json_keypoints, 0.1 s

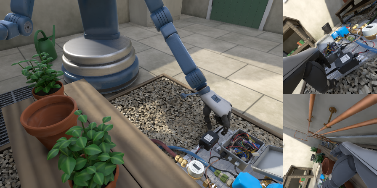R 831 -106 552, 2 100 1, 91 -1 -42, 136, tips 21 -16 175, 30 148 177, 6 149 178, -18 150 173, -40 147 146. L 638 781 96, 13 17 -98, -66 -72 -22, 29, tips 21 -32 176, 21 -103 178, 9 -62 103, -14 -56 91, -30 -56 83. Camera 1295 485 775, -80 -10 -59, -11 99 -2
{"right": {"points": [829.6, -225.8, 551.3, 760.6, -105.0, 585.3, 902.4, -106.6, 519.6], "thumb": [21.2, -15.5, 175.3], "index": [29.9, 148.5, 177.0], "middle": [5.6, 149.2, 177.9], "ring": [-17.8, 149.7, 172.7], "little": [-39.9, 147.0, 145.9]}, "left": {"points": [622.5, 760.2, 213.0, 622.1, 763.1, 90.5, 654.7, 798.4, 101.1], "thumb": [21.0, -31.7, 176.5], "index": [21.4, -102.9, 178.1], "middle": [8.8, -61.6, 103.5], "ring": [-13.8, -56.0, 90.8], "little": [-30.4, -55.5, 83.2]}}

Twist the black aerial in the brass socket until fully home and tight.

{"right": {"points": [829.6, -225.7, 551.3, 760.6, -105.0, 585.3, 902.5, -106.5, 519.8]}, "left": {"points": [635.0, 763.5, 216.4, 620.0, 760.4, 94.7, 654.3, 797.4, 100.1], "thumb": [21.0, -30.3, 176.4], "index": [21.2, -103.5, 178.3], "middle": [8.8, -61.6, 105.5], "ring": [-13.8, -57.0, 92.8], "little": [-29.7, -55.3, 84.7]}}
